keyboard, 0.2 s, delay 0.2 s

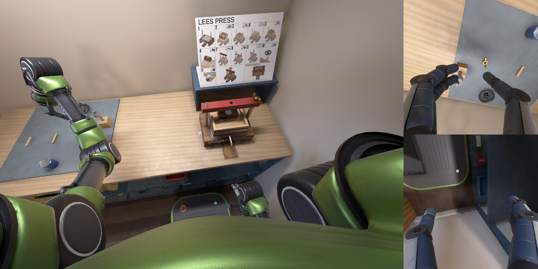R 197 822 61, -4 97 24, -15 -25 96, 126, tips 0 -75 146, 12 74 147, -12 74 147. L -600 513 395, -1 100 0, -95 -1 -32, 44, tips 0 31 145, 12 -30 146, -12 -30 146. Base. Head -9 60. Camera 1526, 0 87 50, 100 0 0

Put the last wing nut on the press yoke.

L> a17 f36 q2
